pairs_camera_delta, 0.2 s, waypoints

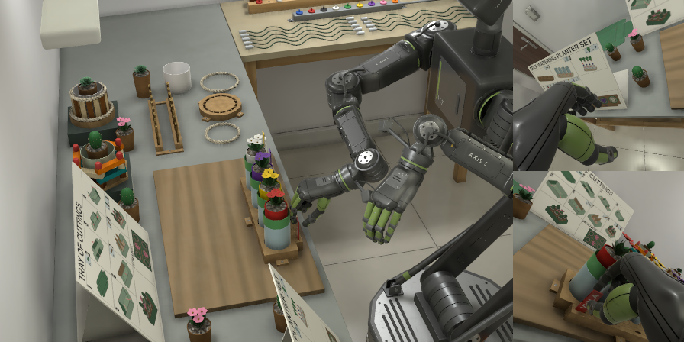R 109 122 1859, -35 79 50, -93 -26 -25, 6, tips 15 32 125, 15 62 125, 7 44 73, -10 41 65, -21 39 59. L 269 113 1587, 3 81 59, 75 -41 52, 66, tips 15 -6 125, 21 -87 126, 4 -88 126, -12 -88 122, -27 -89 109. Base. Camera 1301, -4 -81 -59

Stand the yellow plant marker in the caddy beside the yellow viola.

R: position x=+7 y=-11 z=-5 grip=+1 thumb thumb_x=+0 thumb_y=+0 thumb_z=+0 index index_x=+0 index_y=+0 index_z=+0 middle middle_x=+0 middle_y=+0 middle_z=+0 ring ring_x=+0 ring_y=-1 ring_z=+1 little little_x=+0 little_y=+0 little_z=+0 | L: position x=+0 y=+0 z=+0 rotation rx=-0.2 ry=+0.3 rz=+0.1 thumb thumb_x=+0 thumb_y=+1 thumb_z=+0 index index_x=+0 index_y=+0 index_z=+0 middle middle_x=+0 middle_y=+0 middle_z=+0 ring ring_x=+0 ring_y=+0 ring_z=+0 little little_x=+0 little_y=+0 little_z=+0 | base forward=+1 left=+0 turn_left=+0.0
